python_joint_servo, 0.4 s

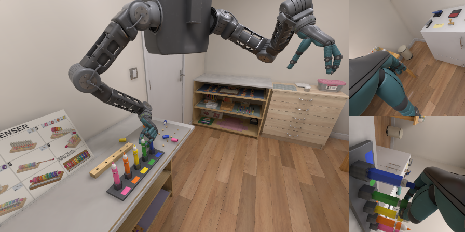R joints -2 53 -99 106 111 104 -119, 141 -318 126, 49 -78 -40, 85 52 3, 10, tips 16 29 124, 16 63 125, 6 45 63, -10 43 56. L joints 50 39 -42 118 38 -97 49, 543 168 477, 0 0 -100, -100 0 0, 96, tips 15 12 123, 21 -106 124, 4 -106 125, -13 -107 122. Torso joints 729. Base. Camera 749 -546 570, -75 50 -43, 56 83 -1
right.servo_j([-0.042, 0.919, -1.735, 1.855, 1.942, 1.809, -2.085])
right.gripper.move(0.010)
right.move_thumb(0.016, 0.029, 0.124)
right.move_index(0.016, 0.063, 0.125)
right.move_middle(0.006, 0.045, 0.063)
right.move_ring(-0.010, 0.043, 0.056)
left.servo_j([0.868, 0.684, -0.732, 2.052, 0.657, -1.701, 0.861])
left.gripper.move(0.096)
left.move_thumb(0.015, 0.012, 0.123)
left.move_index(0.021, -0.106, 0.124)
left.move_middle(0.004, -0.106, 0.125)
left.move_ring(-0.013, -0.107, 0.122)
torso.move(0.729)
base.move(0.000, 0.000, 0.000)

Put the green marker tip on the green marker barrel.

right.servo_j([-0.132, 0.952, -1.687, 1.980, 1.878, 1.782, -2.140])
right.gripper.move(0.021)
right.move_thumb(0.016, 0.021, 0.124)
right.move_index(0.016, 0.072, 0.125)
right.move_middle(0.006, 0.045, 0.070)
right.move_ring(-0.010, 0.042, 0.061)
left.servo_j([0.869, 0.684, -0.732, 2.052, 0.658, -1.702, 0.861])
